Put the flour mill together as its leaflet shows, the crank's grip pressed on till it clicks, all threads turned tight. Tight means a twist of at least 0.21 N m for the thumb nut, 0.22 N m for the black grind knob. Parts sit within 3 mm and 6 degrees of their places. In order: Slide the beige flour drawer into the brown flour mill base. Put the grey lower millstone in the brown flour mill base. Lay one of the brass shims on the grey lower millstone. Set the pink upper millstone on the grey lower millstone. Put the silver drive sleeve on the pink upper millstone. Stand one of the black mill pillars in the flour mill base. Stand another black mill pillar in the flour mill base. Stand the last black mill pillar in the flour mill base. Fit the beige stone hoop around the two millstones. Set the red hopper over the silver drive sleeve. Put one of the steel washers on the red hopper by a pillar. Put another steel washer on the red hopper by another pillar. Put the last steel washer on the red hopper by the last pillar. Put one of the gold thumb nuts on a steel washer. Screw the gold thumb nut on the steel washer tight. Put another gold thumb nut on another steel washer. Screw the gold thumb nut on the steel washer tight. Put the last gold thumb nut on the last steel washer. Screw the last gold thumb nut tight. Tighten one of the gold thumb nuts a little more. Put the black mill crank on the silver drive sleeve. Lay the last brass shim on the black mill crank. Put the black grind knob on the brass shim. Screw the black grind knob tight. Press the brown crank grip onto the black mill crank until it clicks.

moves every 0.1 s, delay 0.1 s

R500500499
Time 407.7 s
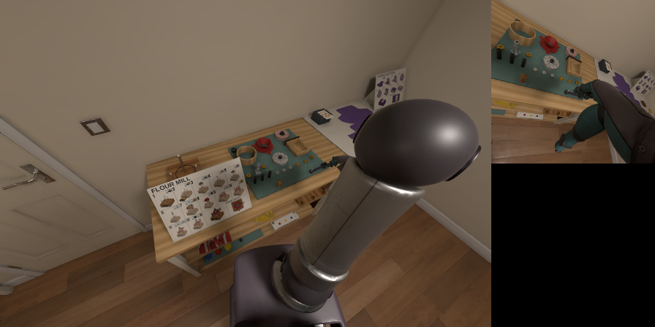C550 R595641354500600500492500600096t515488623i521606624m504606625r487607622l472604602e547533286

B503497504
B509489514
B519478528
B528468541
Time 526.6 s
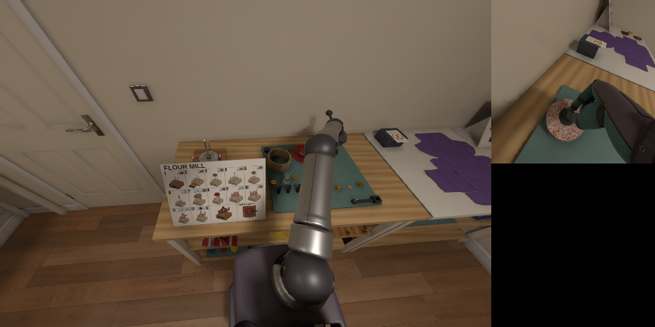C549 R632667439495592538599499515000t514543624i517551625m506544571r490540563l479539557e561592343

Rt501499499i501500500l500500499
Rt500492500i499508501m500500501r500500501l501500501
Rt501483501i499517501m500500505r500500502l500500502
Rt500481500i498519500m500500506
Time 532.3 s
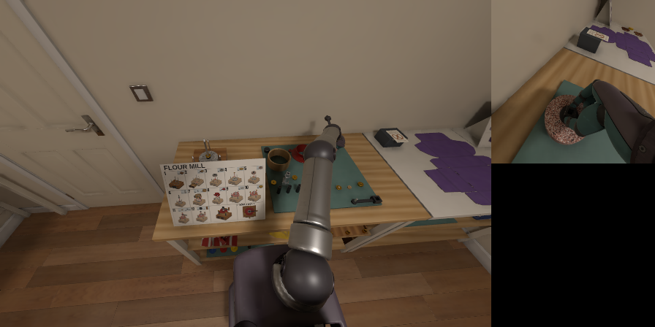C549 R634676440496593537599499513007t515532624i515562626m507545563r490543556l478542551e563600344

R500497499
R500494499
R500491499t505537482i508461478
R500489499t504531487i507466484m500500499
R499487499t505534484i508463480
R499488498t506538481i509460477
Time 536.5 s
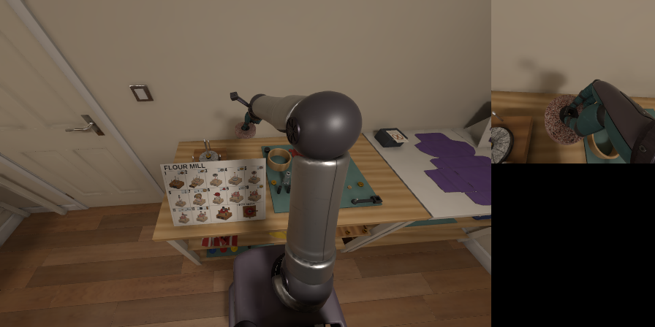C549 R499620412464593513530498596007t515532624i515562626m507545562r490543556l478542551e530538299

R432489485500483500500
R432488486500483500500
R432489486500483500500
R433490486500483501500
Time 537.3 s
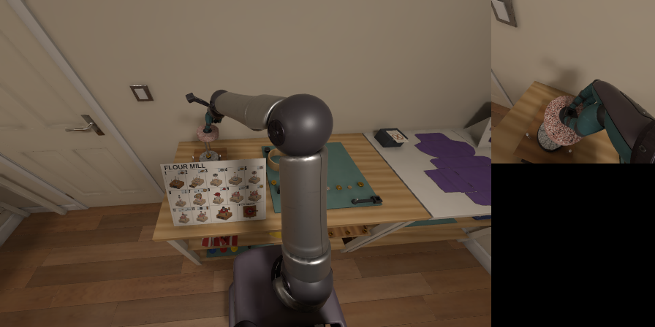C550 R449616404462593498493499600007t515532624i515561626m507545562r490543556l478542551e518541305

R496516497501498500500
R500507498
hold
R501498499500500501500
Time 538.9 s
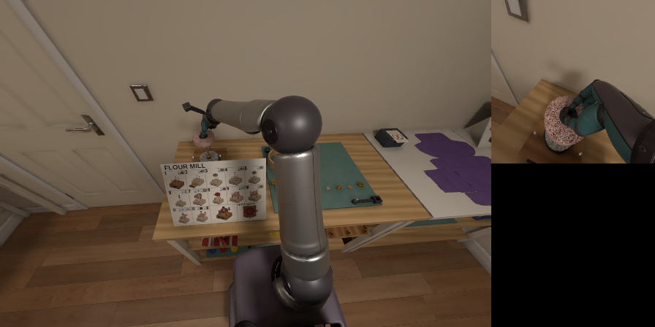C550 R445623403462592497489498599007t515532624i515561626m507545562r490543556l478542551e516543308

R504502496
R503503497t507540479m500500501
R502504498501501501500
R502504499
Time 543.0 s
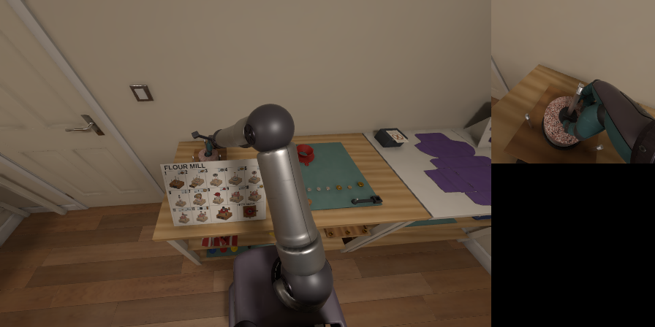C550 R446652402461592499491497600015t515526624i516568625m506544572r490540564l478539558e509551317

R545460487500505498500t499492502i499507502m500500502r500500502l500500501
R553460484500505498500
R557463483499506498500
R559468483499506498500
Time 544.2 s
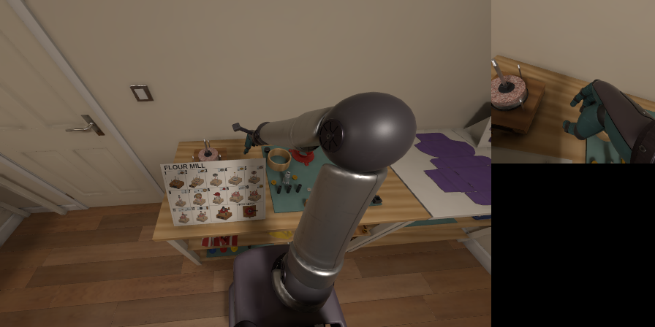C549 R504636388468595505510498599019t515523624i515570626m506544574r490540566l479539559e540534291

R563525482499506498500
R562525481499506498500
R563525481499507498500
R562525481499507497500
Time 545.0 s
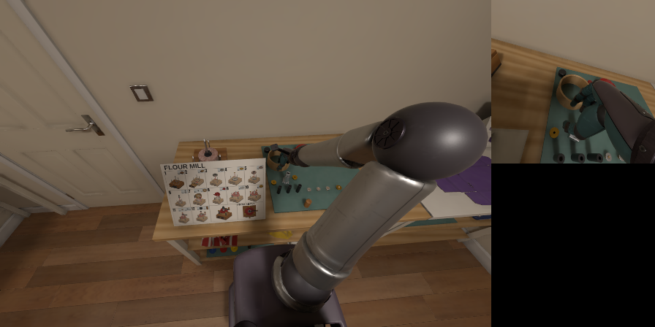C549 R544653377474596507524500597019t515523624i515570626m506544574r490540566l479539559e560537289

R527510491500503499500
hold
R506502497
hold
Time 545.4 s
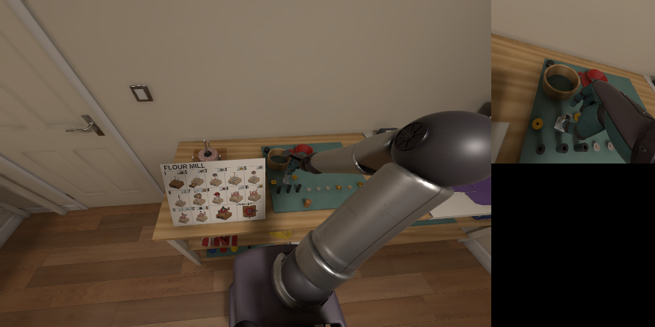C549 R555657374475597507528500596019t515523624i515570626m506544574r490540566l479539559e567539289

hold
R500499499
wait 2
R499500499
R498500499
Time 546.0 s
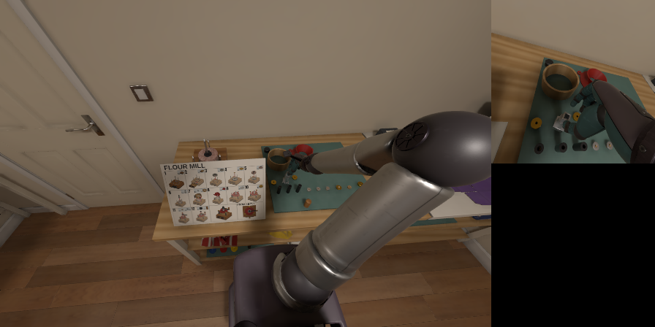C549 R555657374475597507528500596019t515523624i515570626m506544574r490540566l479539559e567539289

hold
hold
hold
hold
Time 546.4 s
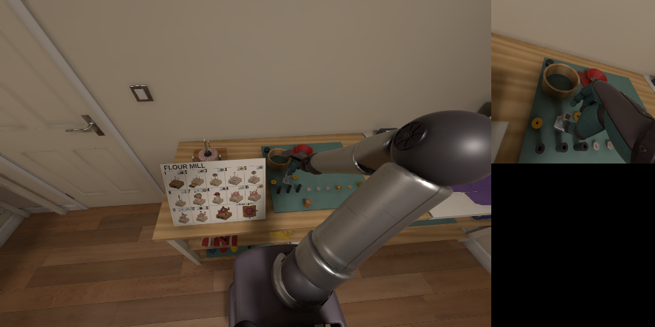C549 R555657374475597507528500596019t515523624i515570626m506544574r490540566l479539559e567539289

R501505499
R501511498
R501516498
R501517498
R501515499
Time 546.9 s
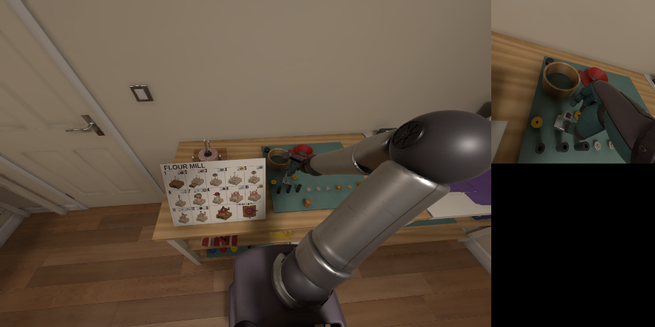C549 R555660374475597507528500596019t515523624i515570626m506544574r490540566l479539559e568540291

R500512499
R500508499
hold
hold
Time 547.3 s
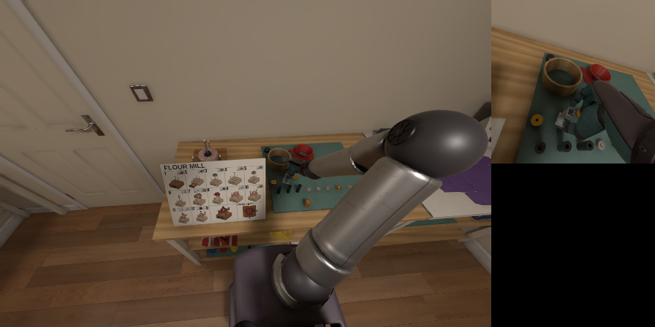C549 R555665374475597507528500596019t515523624i515570626m506544574r490540566l479539559e570542295

Rt500506500i499494500
hold
Rt500506500i500494500
Rt500505500i501493500
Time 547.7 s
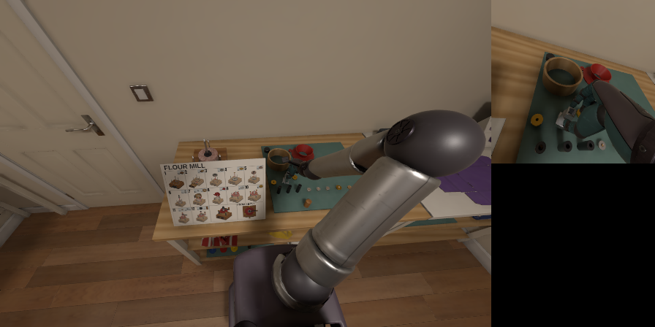C549 R555665374475597507528500596013t515527624i515567626m506544574r490540566l479539559e570542295

Rt500504500i501493500
Rt500504500i501493500
Ri500495499
Rt501509497i501490496m500500498r500500498l500500499
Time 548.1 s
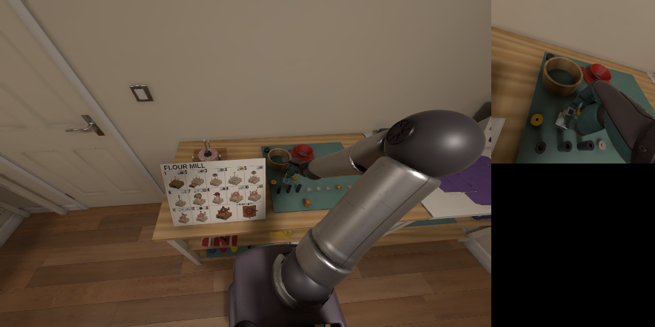C549 R555665374475597507528500596007t515531625i516561626m506544574r490540566l479539559e570542295

Rt502516495i503484494m500500497r500500497l501500497
Rt502518493i503483493
Rt502519494i503483494m500500497r500500497
Rm500500497r500500497l501500498
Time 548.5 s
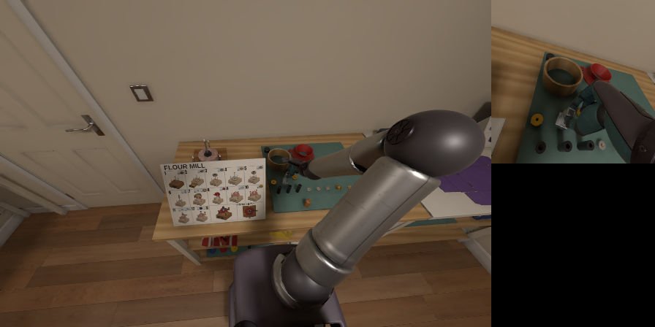C549 R555665374475597507528500596005t515532624i516559626m506544572r490540563l479539557e570542295

Rm500500497l501500498
Ri503482493m500500497r500500497l500500498
Rm500500497l500500498
hold
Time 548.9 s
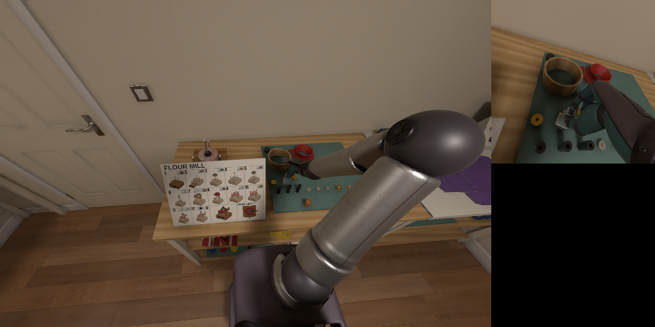C549 R555665374475597507528500596005t515532624i516560626m506544568r490540560l479539555e570542295

Rm500500497r500501498l500501498
R500497499
R500494499
R500490499m500501498r499501498l500501499
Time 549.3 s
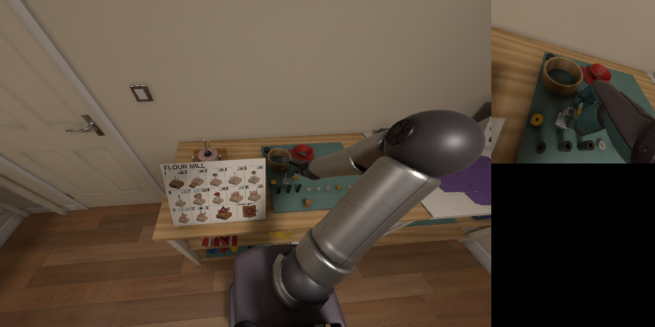C549 R555665374475597507528500596005t515532624i516559626m506544565r490541558l479540553e570542295

R500488499
R500489499
R500492499m500500499r500502499l500501499
hold
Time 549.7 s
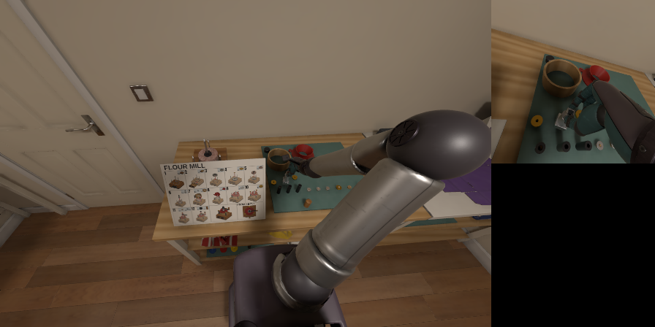C549 R555662374475597507528500596005t515532624i516559626m506545563r490541556l478541552e569541292

hold
hold
R488492502500499500500
R474484506500498500500
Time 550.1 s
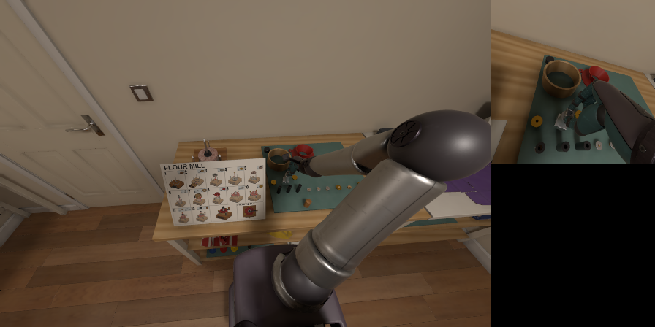C549 R555661374475597507528500596005t515532624i516559626m506545563r490543556l478542551e569540292

R458475511500496500500
R448470514500495500500
R443467515500494500500t504518494
R441466516500494500500
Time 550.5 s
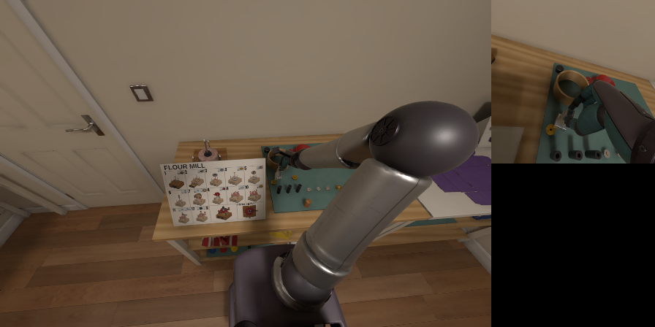C549 R542654377475597506524500597005t515532624i516559626m506545563r490543556l478542551e559537291

R440466516500494500500
R440466516500495500500
R440466516500495500500
R440466516501494500500
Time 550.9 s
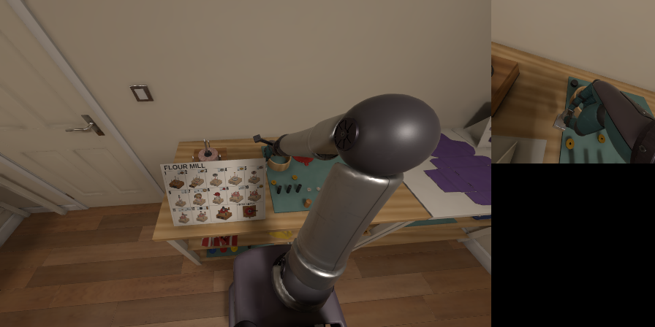C549 R523643383475597504518500598005t516532624i516559626m506545563r490543556l478542551e544534289

R440465516501494501500e477499497
R440466515500494501500e482500501
R441466516500495501500e483502504
R441466516500494500500e483503506
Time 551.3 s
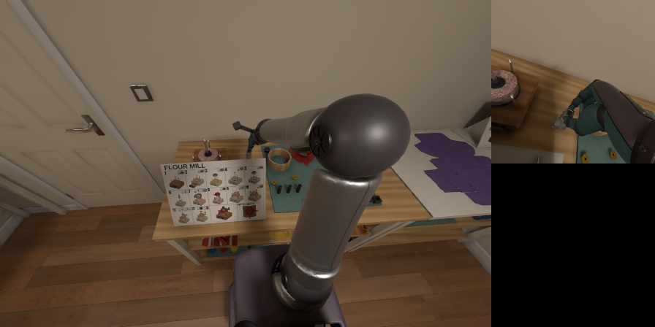C549 R504632388474597503511500599005t516532624i516559626m506545563r490543556l478542551e535533288

R441466516500494500500e483504509
R441466515500494500500e483505511
R441466515500495500500e483506514
R441466516501495501500e482508516
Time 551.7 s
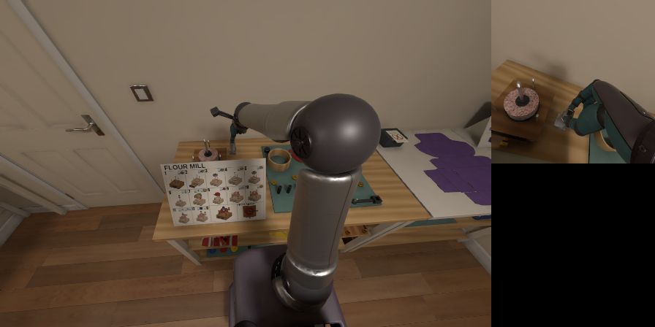C549 R484622394474597501505500600005t516532624i516559626m506545563r490543556l478542551e530534291

R442466516501494501500
R442466516500494501500
R444468515500494500500
R447472514500495500500
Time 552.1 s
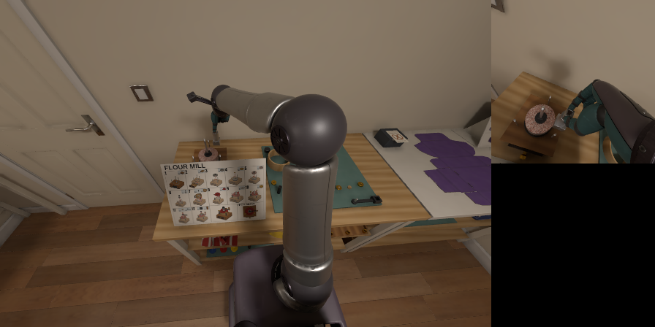C549 R465611399474597499499500600005t516532624i516559626m506545563r490543556l478542551e524537296

R460487510
R475501506501498501500
R489507502
R497505500
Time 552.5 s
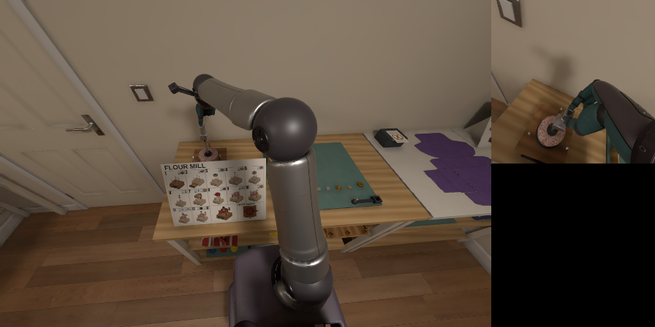C550 R446607403474597498494500600005t516532624i516559626m506545563r490543556l478542551e512541303

hold
hold
hold
R501499499
hold
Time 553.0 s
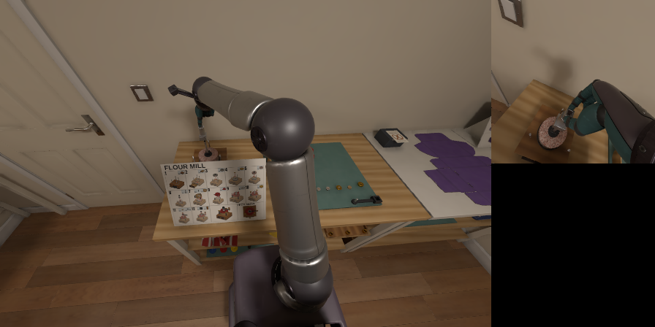C550 R445608403474596499494500600005t516532624i516559626m506545563r490543556l478542551e511541303

R502499499
R503499499
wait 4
R501500499
R501502499500499500500
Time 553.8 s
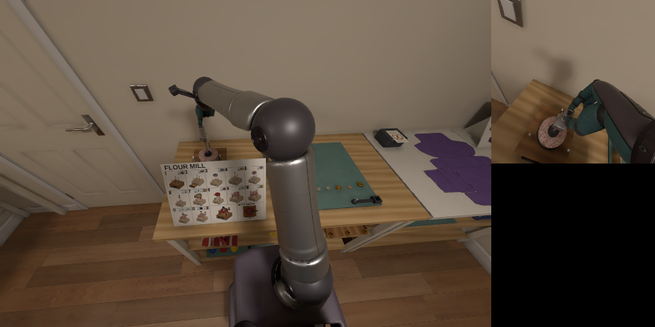C550 R446608403474596499494500600005t516532624i516559626m506545563r490543556l478542551e511541303

R502504499
R502506499
R502506499500499500500
R501506499
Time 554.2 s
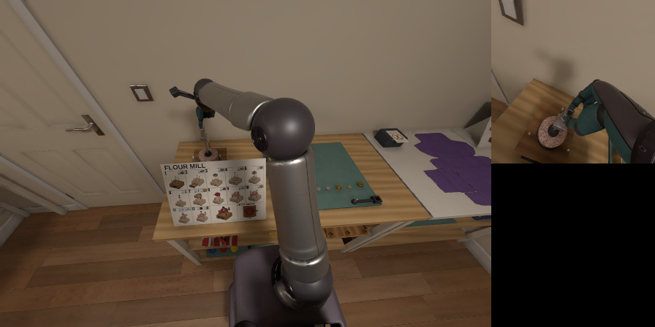C550 R446610403474597498493500600005t516532624i516559626m506545563r490543556l478542551e512541304

R501506499500499500500
R502507499
R502507499500499499500
R502506499
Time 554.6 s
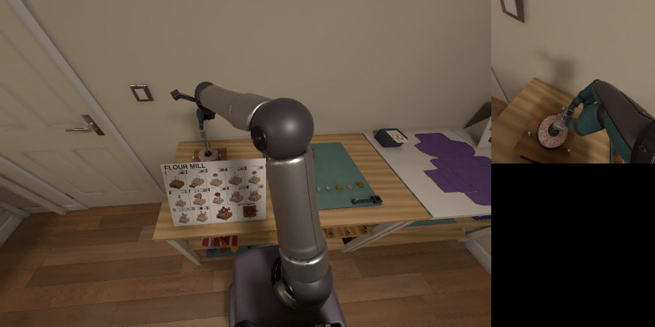C550 R446612403474597498492500600005t516532624i516559626m506545563r490543556l478542551e511541304

R501506499
R501506499
R501506499
R502505499
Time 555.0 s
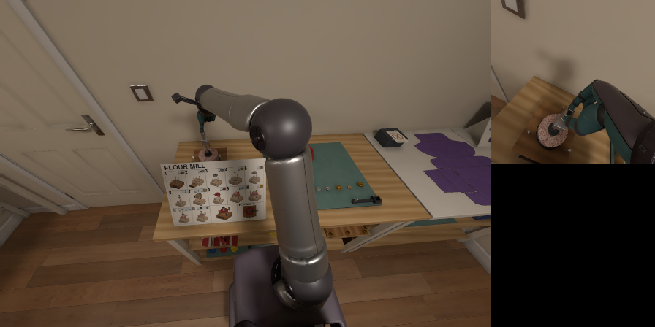C550 R446615403475597498491500600005t516532624i516559626m506545563r490543556l478542551e511542305

R502505499
R502505499
R501506499
R501506499
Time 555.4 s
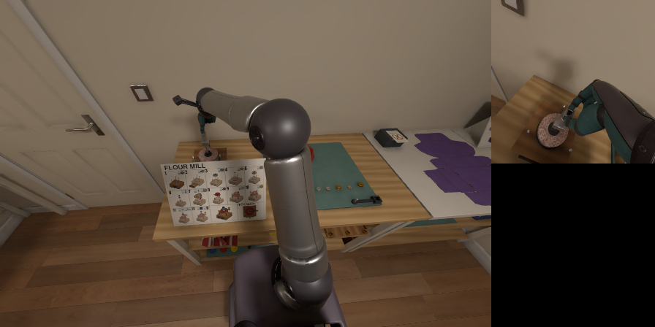C549 R452618403475597498492500600005t516532624i516559626m506545563r490543556l478542551e516543305

R501506499
hold
hold
hold
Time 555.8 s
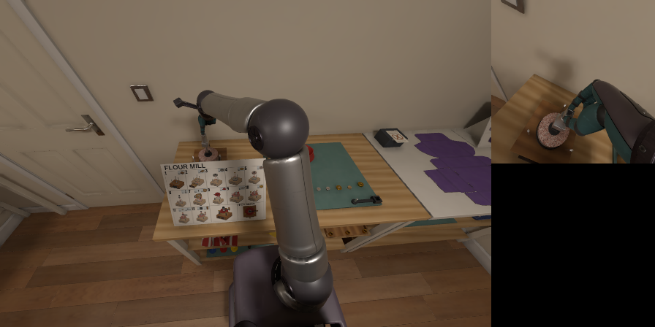C550 R446619403475597498492500600005t516532624i516559626m506545563r490543556l478542551e510543306

hold
R501507499
R501516499
R501525500
R501527500
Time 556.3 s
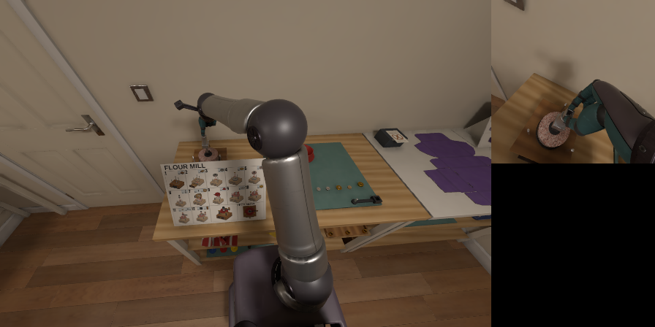C549 R452623403475597498492500600005t516532624i516559626m506545563r490543556l478542551e515544306

R501525500
R501522500t501519494i502484494
R501514500
hold
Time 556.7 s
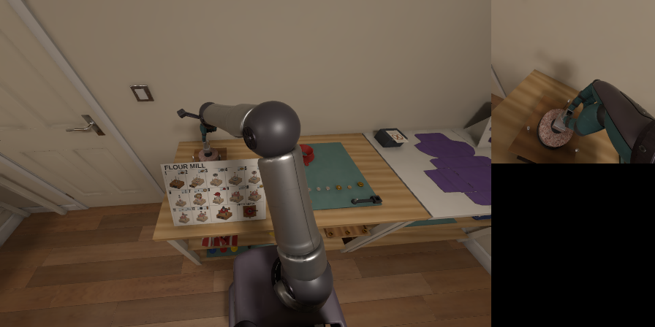C549 R452630403475597498492500600006t517531625i516558625m506545563r490543556l478542551e514546308

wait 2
R502500501
R503501501501498501500
R503503502501496501500
R504505502
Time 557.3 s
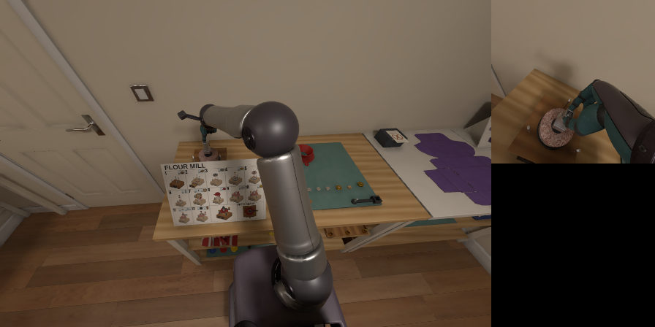C549 R451632403475597498491500600006t516530625i516558625m506545563r490543556l478542551e513546309

R503507502
R501499499500501500500i502486495
R501498499
hold
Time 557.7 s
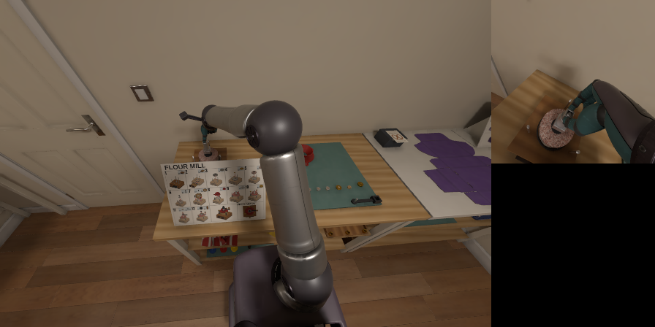C549 R451632404474596498488499599006t517530625i516557625m506545562r490543556l478542551e515547310

R502499500500501500500
hold
hold
R501500501500497500500
R501500502500493500500
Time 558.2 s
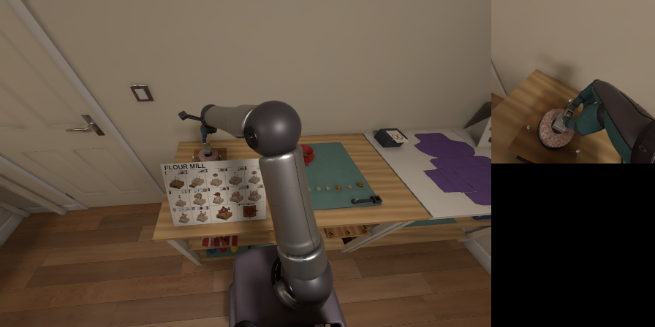C550 R445631403474597498489499599006t517530625i516558625m506545562r490543556l478542551e509545309

hold
R502500501500497500500t500520493
R502500500500503500500
R502500499500507500500
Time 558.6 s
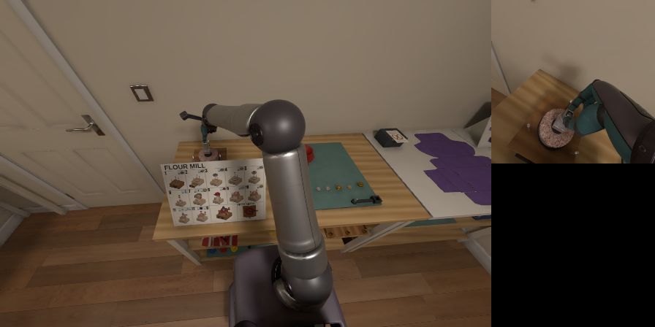C549 R451632403474597496484500599006t517530625i516557625m506545562r490543556l478542551e516547311

R503500499501508500500
R503500499501507500500
R504500500501503500500
R503500501500499500500
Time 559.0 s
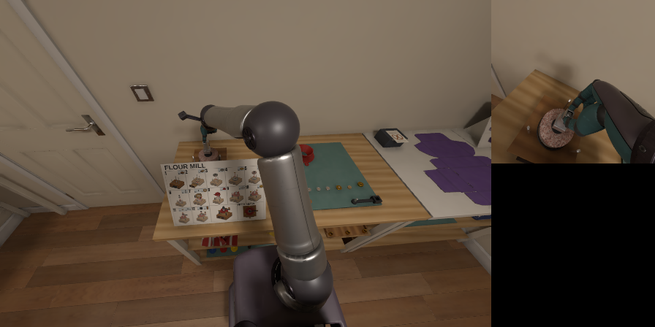C550 R445631403474597499491499600006t516530625i516558625m506545562r490543556l478542551e508545309

R503500501500495500500
R503500502500493500500
R503500502500493500500
hold
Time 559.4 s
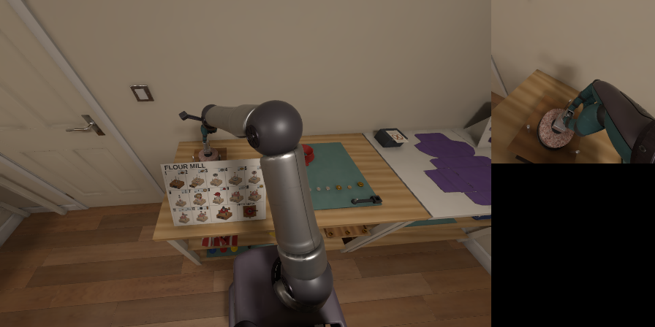C550 R446631404474597497486499599006t516530625i516557625m506545562r490543556l478542551e509545310

R502500502500500500500
R502500502500504500500t498521493i502487495
R502501501
R502501500
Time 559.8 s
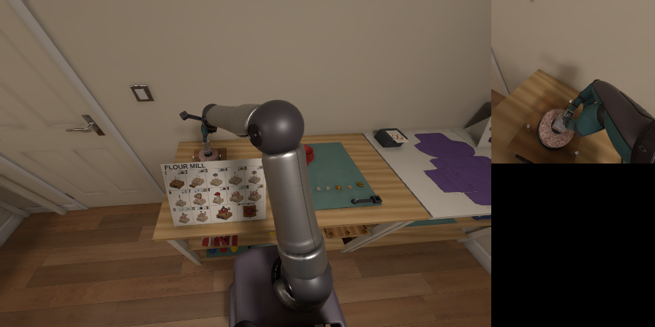C549 R452632403474597497486499599006t516530625i516557625m506545562r490543556l478542551e516547310

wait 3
R503503501
R504505501
R504507502
R504510502
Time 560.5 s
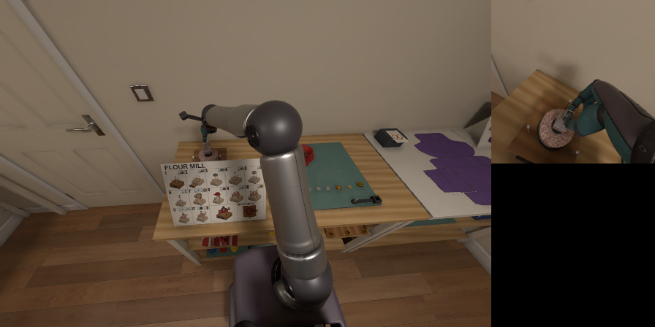C549 R451632403474597498488499599006t516530625i516557625m506545562r490543556l478542551e515547310

R501499500500500500500
hold
hold
hold
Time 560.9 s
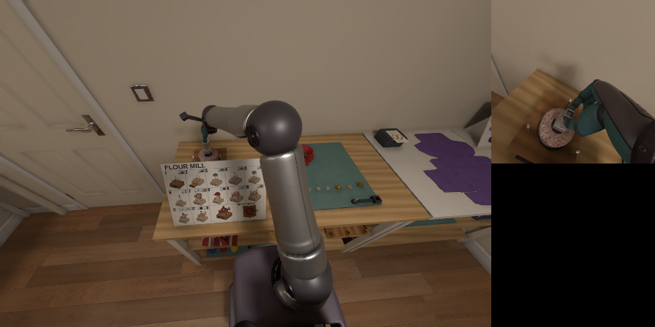C549 R451633403474597497488499599006t515530624i516557625m506545562r490543556l478542551e515547310

hold
hold
R502498501501498500500
R502498502501495500500t503521493
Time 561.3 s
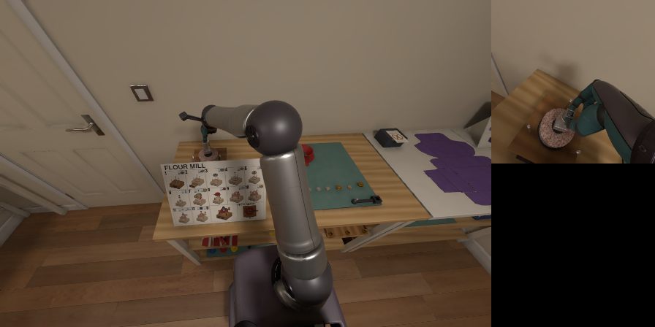C550 R445632403474597497487499599006t513530624i516558625m506545562r490543556l478542551e509546310

hold
R502498501500499500500
R503499500500503500500
R503499500500507501500
